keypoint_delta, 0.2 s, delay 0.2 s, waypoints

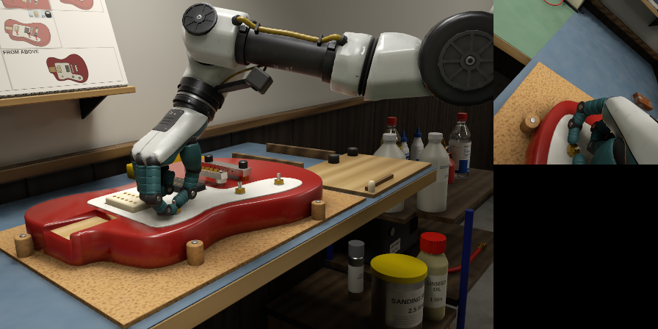R -105 205 585, 0 100 0, -73 0 -68, 0, tips 10 35 107, 26 56 109, 7 44 70, -10 41 62, -22 41 57. Base. Camera 258, -1 24 97, 100 4 0

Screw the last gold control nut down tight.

R500500500500500499500500499t509505497i495496497m500500499r500500500l500500499 B500500500
